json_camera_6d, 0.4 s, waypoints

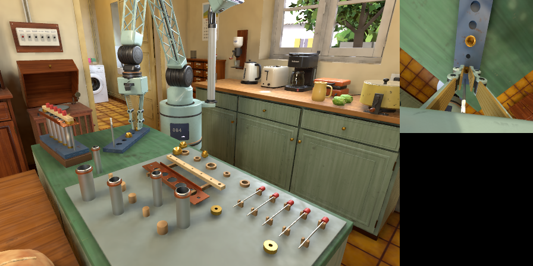R -320 -42 1210, 0 94 34, -98 -7 19, 15. Base. Camera 426, 0 -94 -34
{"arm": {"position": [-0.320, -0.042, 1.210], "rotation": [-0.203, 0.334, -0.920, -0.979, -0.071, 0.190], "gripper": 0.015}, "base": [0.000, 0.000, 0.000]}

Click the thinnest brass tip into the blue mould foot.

{"arm": {"position": [-0.320, -0.042, 1.210], "rotation": [-0.203, 0.334, -0.920, -0.979, -0.071, 0.190], "gripper": 0.029}, "base": [0.000, 0.000, 0.000]}
